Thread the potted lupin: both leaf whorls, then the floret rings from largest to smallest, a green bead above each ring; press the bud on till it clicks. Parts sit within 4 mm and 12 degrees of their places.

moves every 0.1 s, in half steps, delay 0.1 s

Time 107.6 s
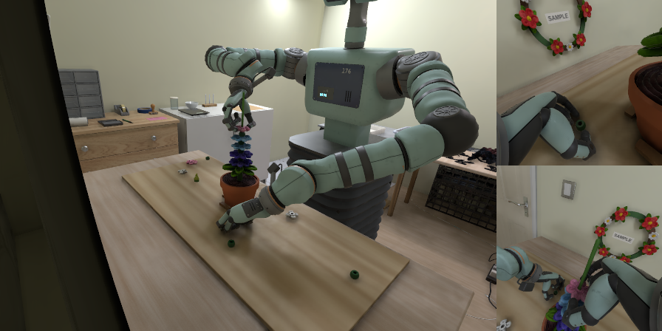C522 R499540416535587465429500429020t513517590i514562591m505538552e472498517 L496590387476587544587500549016t514480591i514440592m505463562e595523375

Rt500499500i500501500 Lt500491500
Rt500498500 Lt500497500i501506500
R498498504t500497500i500501500 Li501506499
R490496513t499497500i500502500 Lt501501499
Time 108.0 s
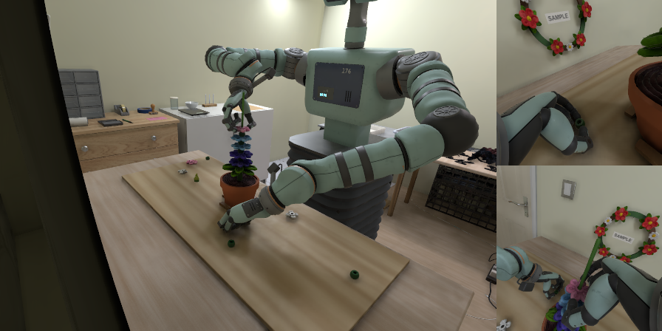C522 R498540416535587465429500429023t514515591i514564591m505538552e472498517 L496590387476587544587500549007t514475591i515447592m505463562e595523375

R479494528t500495500i499506499m500500502 Lt500499499
R460494546t499494501i499507501m500499505 Lt500501499
R446498563i499505501 L503494503t500498498i500503498m500500497
R444516574m500500505 L503480503t500498499
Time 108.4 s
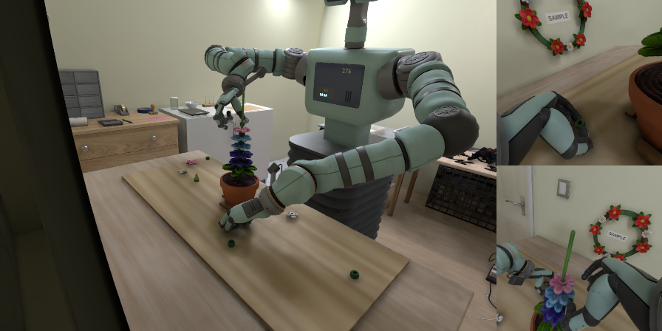C522 R490540425535587465429500429032t513509591i513570592m505537556e470498529 L496590387476587544587500549007t514476590i515449591m505463562e595523375

R447534577m500500505 L501462504t500496499i500504499
R448544579m500500505 L502436506m500500497
R451548579 L506414508
R453548578 L511404514i501504498m500500497e514442483
